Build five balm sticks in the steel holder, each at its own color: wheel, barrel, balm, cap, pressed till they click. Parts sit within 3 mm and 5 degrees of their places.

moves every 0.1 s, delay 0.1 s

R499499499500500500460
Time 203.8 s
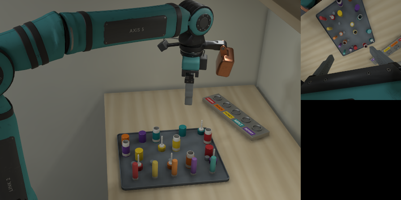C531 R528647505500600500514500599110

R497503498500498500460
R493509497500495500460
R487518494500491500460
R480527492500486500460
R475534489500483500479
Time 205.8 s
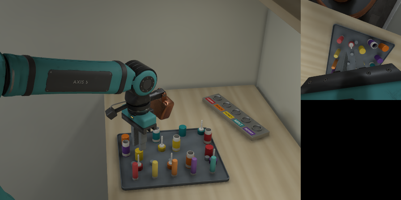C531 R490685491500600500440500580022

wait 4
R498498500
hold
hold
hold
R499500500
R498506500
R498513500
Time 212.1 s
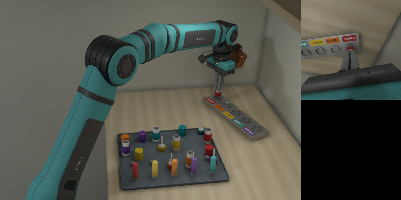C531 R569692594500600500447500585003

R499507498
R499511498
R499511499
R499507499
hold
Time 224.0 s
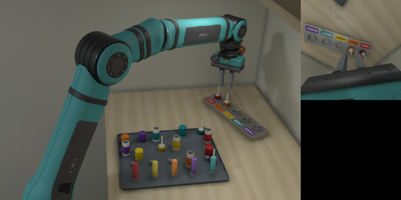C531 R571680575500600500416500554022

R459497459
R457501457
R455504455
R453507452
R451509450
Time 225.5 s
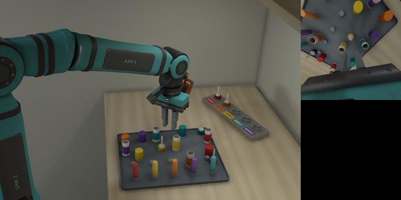C531 R514688520500600500416500554022

R489501489
hold
hold
hold
R499507500
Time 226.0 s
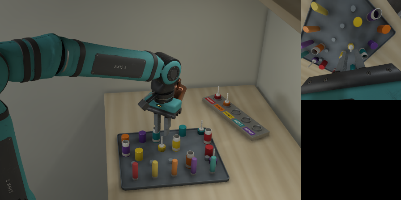C531 R509689515500600500416500554022

R499515500
R499522500
R499523500
R499520499
R499515499
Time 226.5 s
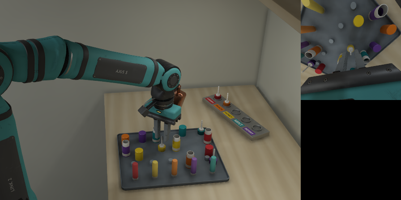C531 R509696515499600500416500554022

R499508499
hold
hold
hold
R499499499500500499478
hold
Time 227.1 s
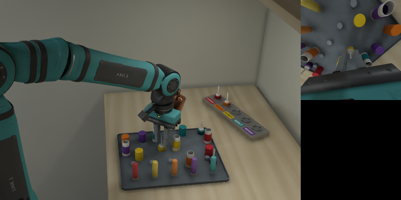C531 R509699515500600500416500554022

hold
hold
R500498500
R500490500
R500481500
R501469500
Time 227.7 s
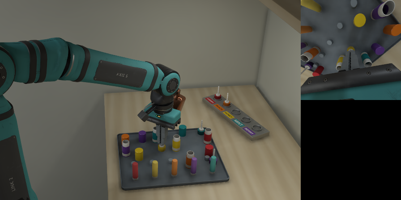C531 R509699515500600500416500554003

R503462502
R508459506
R512461510
R519465514
R525470518
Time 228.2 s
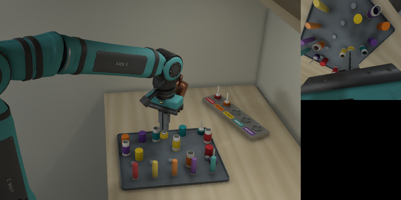C531 R511685517500600500416500554003

R531477523
R535484526
R538490529
R540495530
R543500532
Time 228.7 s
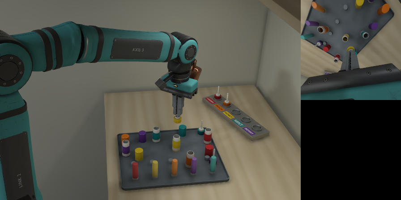C531 R522677524500600500416500554003

R545504533
R547507534
R548509535
R550511537
R551512538
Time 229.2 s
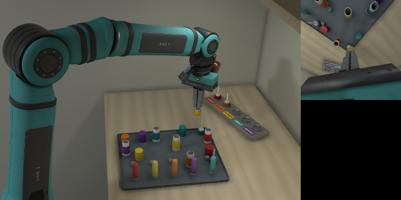C531 R542678538500600500416500554003

R553513539
R554513540
R555513540
R554513540
R550513537
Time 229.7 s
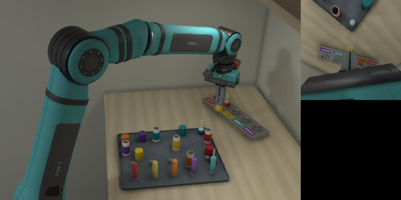C531 R562683552500600500416500554003

R544513533
R532514523
R520514515
R509510507
hold
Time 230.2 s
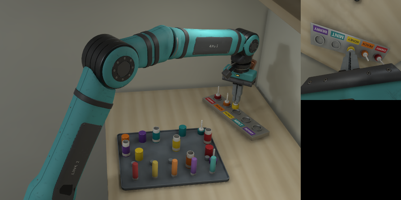C531 R581690566500600500416500555003

R500501500
hold
hold
R499503499
R499508499
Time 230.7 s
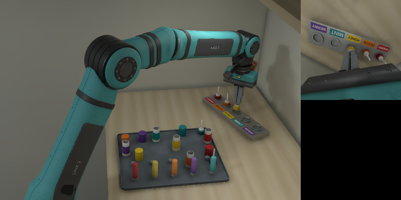C531 R582692567500600500416500554003

R499511499
R499511499
hold
hold
hold
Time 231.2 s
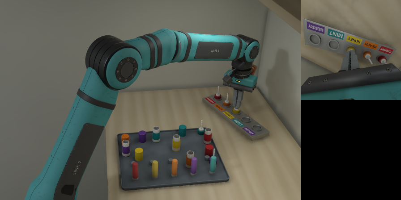C531 R582696567500600500416500554003

R499499499500500500519
hold
hold
hold
R499497499
R499489500
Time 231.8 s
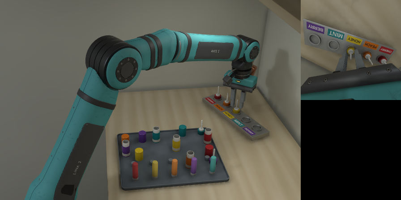C531 R582696566500600500416500554022

R499480499
R498468499
R496462497
R489462491
R481467485
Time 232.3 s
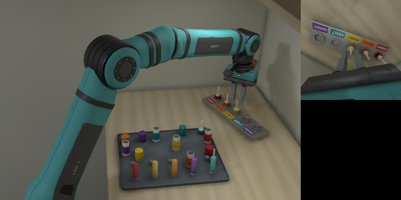C531 R582688566500600500416500554022

R472477477
R464488471
R459500467
R455508464
R451513461
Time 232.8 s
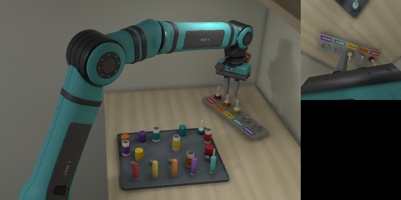C531 R573680559500600500416500554022

R449516459
R451517460
R455516464
R465512471
R474508479
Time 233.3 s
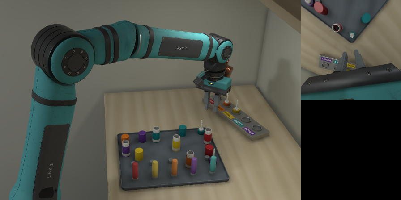C531 R552687543500600500416500554022

R484504487
hold
hold
hold
hold
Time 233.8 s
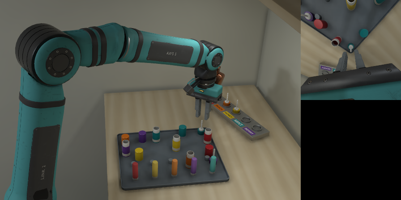C531 R545690538500600500416500554022

R500506500
R500514500
R500521499
R499523499
R498519499
R499514499
